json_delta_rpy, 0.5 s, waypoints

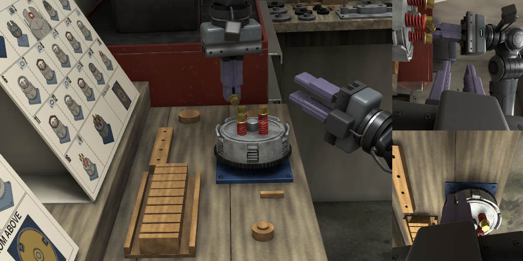R 373 -71 109, 1 0 -100, -98 -22 -1, 4. L 260 -4 136, 72 -64 27, -20 18 96, 24. Base. Camera 374 922 468, 6 -92 -40, -100 -4 -5

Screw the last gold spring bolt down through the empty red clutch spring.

{"right": {"position": {"x": -33.2, "y": 11.9, "z": 21.5}, "rotation": {"roll": 0.3, "pitch": 0.1, "yaw": 20.7}, "grip": 0.00}, "left": {"position": {"x": -0.2, "y": -0.1, "z": 0.0}}, "base": {"forward": -0.1, "left": 0.1, "turn_left": 0.0}}
